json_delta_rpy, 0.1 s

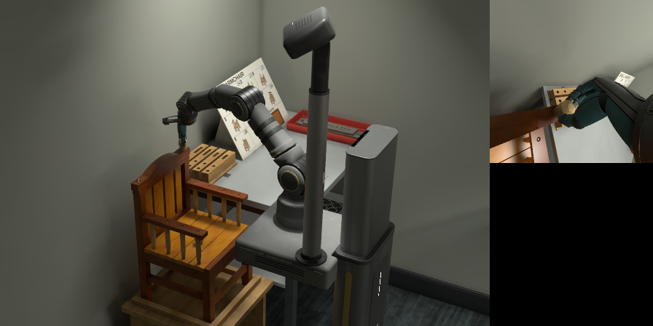R 610 -203 523, 0 2 -100, 63 -78 -2, 23, tips 12 21 105, 18 57 106, 3 56 105. Base. Camera -811 1866 1782, 43 -77 -47, -87 -49 0

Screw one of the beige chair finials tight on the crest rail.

{"arm": {"position": {"x": 0.1, "y": -0.1, "z": 0.4}, "rotation": {"roll": 0.3, "pitch": 0.1, "yaw": -10.7}, "grip": 0.10}}
